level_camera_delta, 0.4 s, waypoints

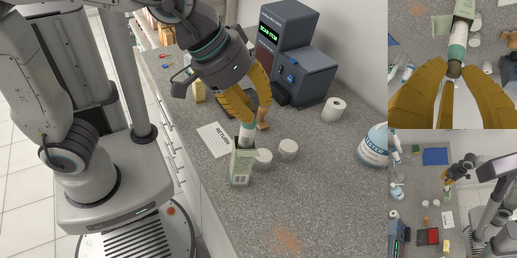R 101 324 351, 55 84 -3, -38 28 88, 24. Camera 582, -3 73 68, 100 4 0

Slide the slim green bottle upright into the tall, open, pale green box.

R500562500500498500495
